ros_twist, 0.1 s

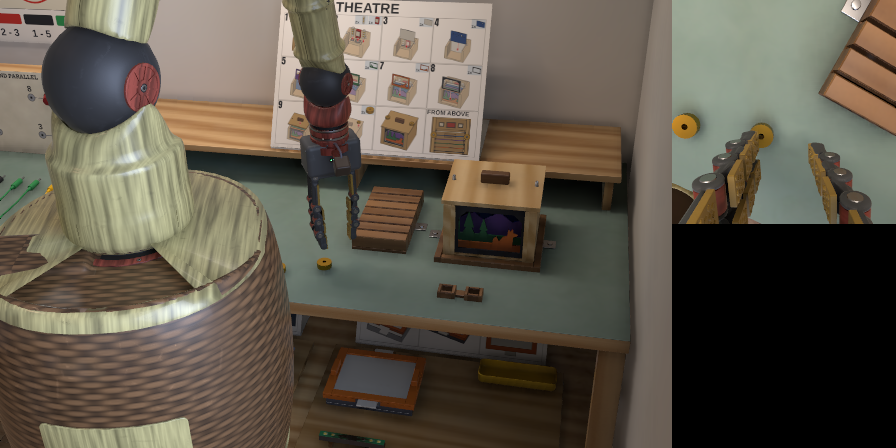R 420 -243 876, 0 -1 -100, 27 -96 1, 42. Base. Camera -913 -274 1708, 85 2 -52, -1 -100 -5

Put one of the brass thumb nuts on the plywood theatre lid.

twist: {linear: {x: -0.014, y: 0.066, z: -0.067}, angular: {x: -0.03, y: 0.01, z: 0.49}}
gripper: {position: 0.042}
cmd_vel: {linear: {x: 0.000, y: 0.000}, angular: {z: 0.00}}
